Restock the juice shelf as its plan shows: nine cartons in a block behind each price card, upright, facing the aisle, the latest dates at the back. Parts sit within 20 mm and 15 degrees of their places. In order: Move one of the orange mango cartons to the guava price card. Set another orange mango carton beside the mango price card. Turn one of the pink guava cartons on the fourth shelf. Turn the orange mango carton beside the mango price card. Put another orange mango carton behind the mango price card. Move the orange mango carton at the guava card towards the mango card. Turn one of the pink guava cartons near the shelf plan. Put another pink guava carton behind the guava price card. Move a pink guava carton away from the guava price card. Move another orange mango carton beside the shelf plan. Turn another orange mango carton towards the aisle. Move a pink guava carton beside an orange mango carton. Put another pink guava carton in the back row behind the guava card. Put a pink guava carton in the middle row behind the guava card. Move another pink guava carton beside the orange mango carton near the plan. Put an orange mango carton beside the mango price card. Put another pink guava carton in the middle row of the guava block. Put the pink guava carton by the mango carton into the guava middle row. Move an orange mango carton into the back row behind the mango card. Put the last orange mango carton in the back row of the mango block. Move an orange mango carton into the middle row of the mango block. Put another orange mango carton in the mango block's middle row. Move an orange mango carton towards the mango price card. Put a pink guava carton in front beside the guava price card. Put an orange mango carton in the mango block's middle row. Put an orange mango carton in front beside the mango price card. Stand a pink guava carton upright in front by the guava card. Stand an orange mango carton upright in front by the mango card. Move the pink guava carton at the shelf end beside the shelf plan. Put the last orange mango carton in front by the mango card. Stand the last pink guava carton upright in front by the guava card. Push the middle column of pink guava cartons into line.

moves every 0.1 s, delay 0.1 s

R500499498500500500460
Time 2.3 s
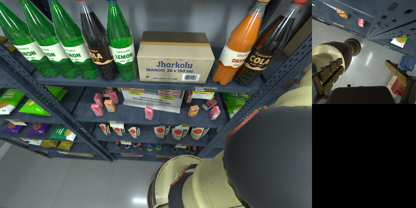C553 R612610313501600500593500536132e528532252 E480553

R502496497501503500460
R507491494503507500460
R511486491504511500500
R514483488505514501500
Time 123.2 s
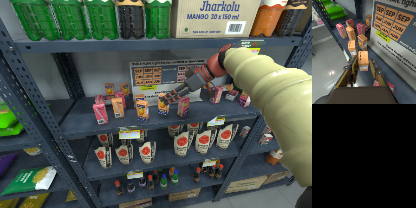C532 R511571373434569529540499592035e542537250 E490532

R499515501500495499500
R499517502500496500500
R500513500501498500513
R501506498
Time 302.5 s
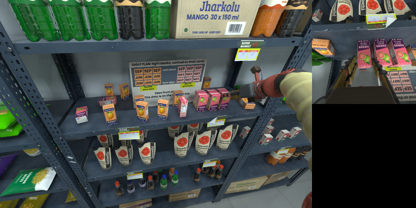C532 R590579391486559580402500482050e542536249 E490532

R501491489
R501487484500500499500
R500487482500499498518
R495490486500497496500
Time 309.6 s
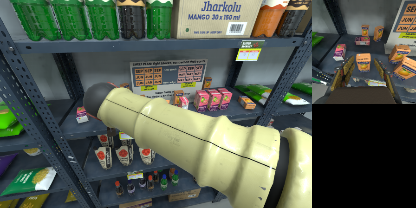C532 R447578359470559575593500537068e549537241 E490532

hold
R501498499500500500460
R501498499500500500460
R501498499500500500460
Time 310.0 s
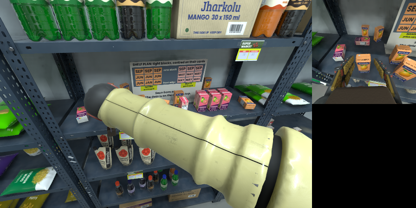C532 R447578360470559575593500537068e549537241 E490532

hold
hold
R502498499500500500460
R502498499500500500460
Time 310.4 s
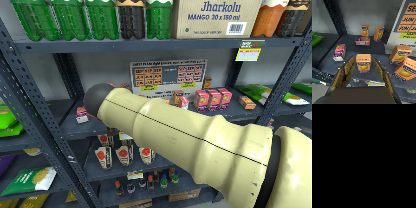C532 R447578360470559575593500537061e549537241 E490532

R502498499500500500460
R501498499500500500460
R501498499500500500490
R501498499500500500490
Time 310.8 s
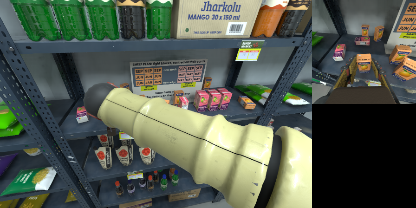C532 R447578360470559575593500537045e549537241 E490532

R502499499500500501490
R502497499
R502491500
R503484502500501500500
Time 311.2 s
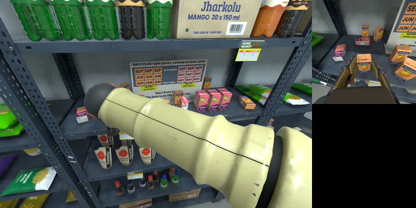C532 R447578360470559575593500537045e549537241 E490532

R507486507500503500500
R510493511501504500500
R507497509
R504497502
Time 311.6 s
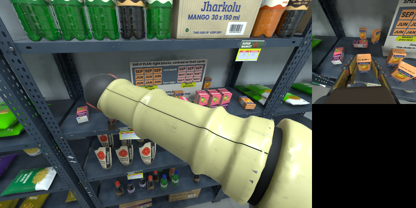C532 R449574363473559576594500534045e548536242 E490532

hold
hold
hold
hold
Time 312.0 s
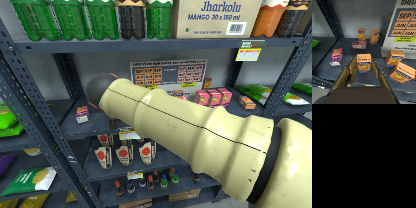C532 R450574364473558577594500533045e548536242 E490532

R509499511500504500500
R518499523500508500500
R520500526500508500500
R518499521501507500500
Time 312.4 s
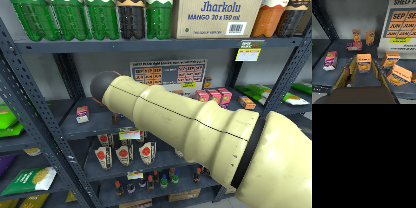C532 R454574371478559578596500527045e545536244 E490532

R511498510
R505498502
R502498498500501500500
hold
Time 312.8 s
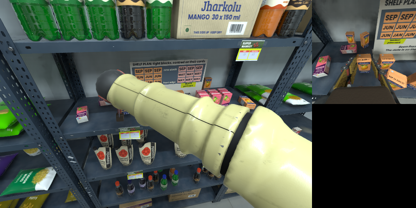C532 R458575375482558579598500522045e543536245 E490532

hold
hold
hold
R506500506500502500500
R510503513500503499500
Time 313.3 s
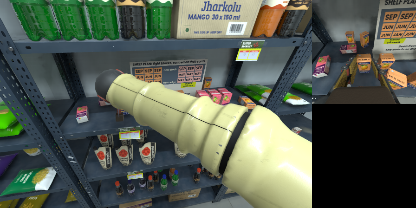C532 R458575375483559579598500521045e543536245 E490532

R510508511
R509509505501502500510
R506504499501501500505
R503501498
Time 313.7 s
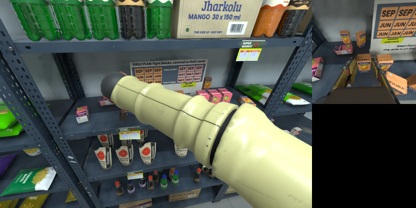C532 R461578379486559580598499518045e542536246 E490532

R501501499500500500500
R501501500
hold
hold
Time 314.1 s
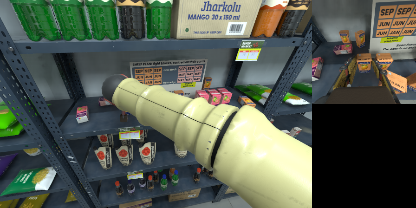C532 R461579379486559580598499518050e542536247 E490532

hold
R502495494
R503492490
R503488487
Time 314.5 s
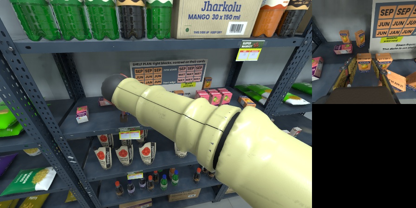C532 R462578378486559580598499518050e542536246 E490532

R502487487
R498486492
R493485500501501500518
R486486510
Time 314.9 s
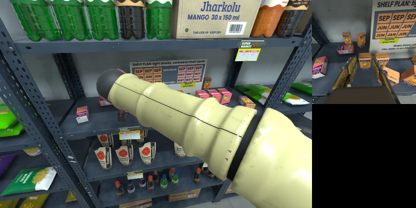C532 R461573375486558580598499518050e544536244 E490532

R481486519502501500500
R477491527502502501500
R473495531503502501500
R471500535503501501500
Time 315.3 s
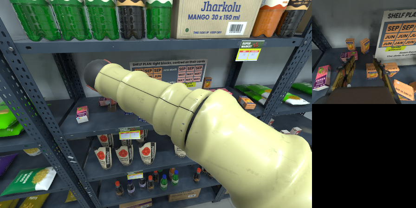C532 R451569384488557581599499515065e536536253 E490532

R470504537503501501500
R471505536503501502500
R472504533503501502500
R478502526503501501500
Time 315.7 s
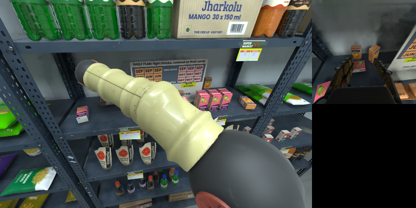C532 R438572400489554583599500513068e522540266 E490532

R485501518503501501500
R493499508
hold
R502497499
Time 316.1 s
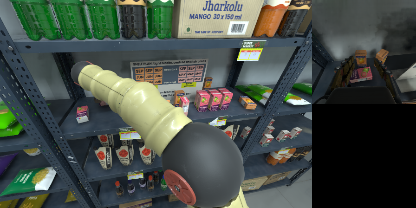C532 R432573407490552585599500511068e514543274 E490532

hold
hold
hold
hold
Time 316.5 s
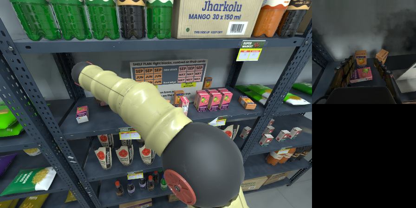C532 R432573407490552585599501512068e514543274 E490532

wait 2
R495500508
R490504517499501500500
R490510522496501499500
R494510520495501499500
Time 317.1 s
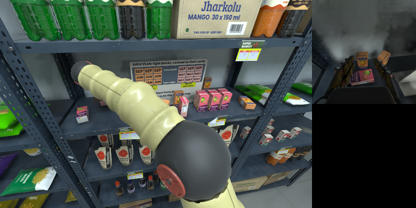C532 R429574411490553584599501511068e510545278 E490532

R499506514496500500500
R501504508497499500500
R502501503
hold
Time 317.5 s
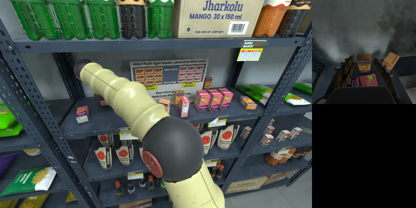C532 R428578417491559580599500511068e506549285 E490532

R501499499500500500500
R501498499500500500460
R501498499500500500460
R502498499500500500460
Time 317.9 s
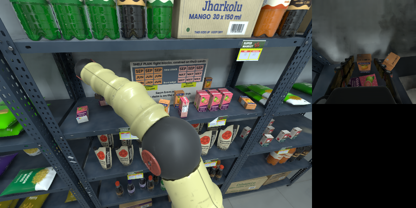C532 R427578418491559580599500511068e505549286 E490532

hold
R502498499500500500460
R501498499500500500460
R501498499500500501460
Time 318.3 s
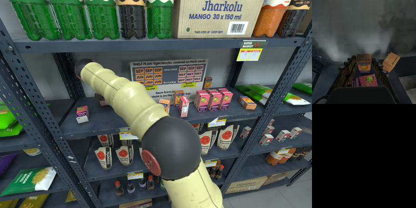C532 R428578418491559580599500511050e505549286 E490532

R501498499500500501490
R502498499500500500490
R502498499500500500490
R502497499501500500500
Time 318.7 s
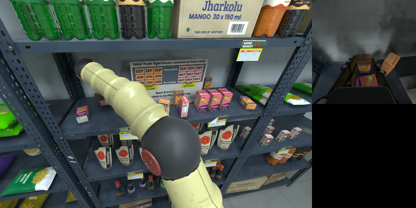C532 R427578418491559580599500511045e505549286 E490532

R502493499503500500500
R502487499506500501500
R503482496507500501500
R503481495507500501500
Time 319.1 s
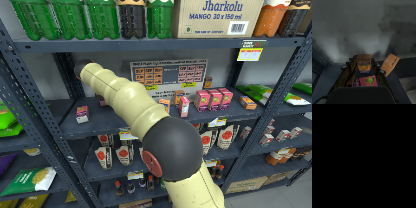C532 R428577418491556583599500511045e506549284 E490532

R503488496
hold
hold
R501498499501500500500
